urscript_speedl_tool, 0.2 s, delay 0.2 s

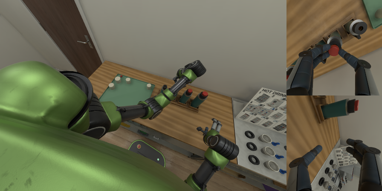R 439 628 169, 52 46 72, 27 -89 37, 62, tips 0 -40 146, 12 39 147, -12 39 147. L 276 608 478, 2 100 -3, -45 3 89, 20, tips 0 19 145, 12 -18 147, -12 -18 146. Base. Head 31 58. Camera 820, 0 84 53, 100 0 0

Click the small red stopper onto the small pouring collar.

speedl(in_tool([0.000, 0.000, 0.000, 0.00, 0.00, 0.00]), a=5) # right
rq_move(129) # right
set_thumb([0.000, 0.000, 0.000]) # right
set_index([0.000, 0.000, 0.000]) # right
set_middle([0.000, 0.000, 0.000]) # right
speedl(in_tool([-0.003, 0.002, 0.029, 0.14, -0.07, 0.00]), a=5) # left
rq_move(245) # left
set_thumb([0.000, 0.000, 0.000]) # left
set_index([0.000, 0.000, 0.000]) # left
set_middle([0.000, 0.000, 0.000]) # left
set_base([0.000, 0.000, 0.00])
set_head([0.00, 0.00])
